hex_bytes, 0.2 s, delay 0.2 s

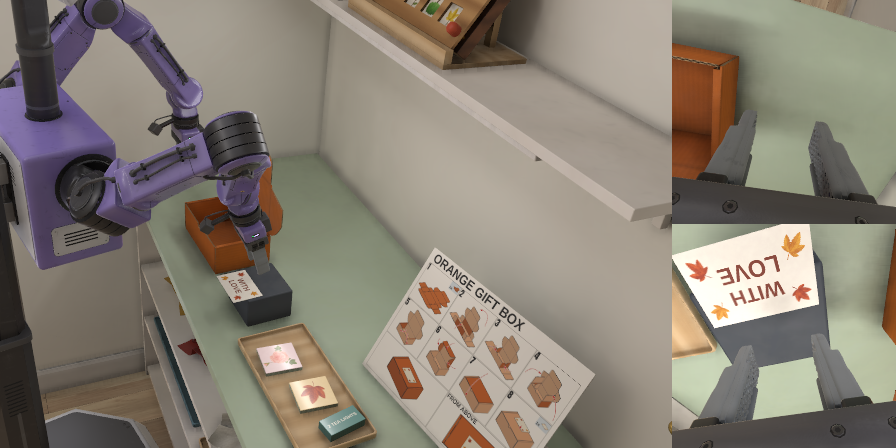R -89 949 1344, 23 97 11, -43 0 90, 49. L -317 928 1724, 1 100 0, -48 1 87, 48. Base. Camera 1874, 5 53 85, 100 -9 0

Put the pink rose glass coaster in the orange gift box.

85E61480881F80184B7BE8027FF8057F88117FF7DE800800800
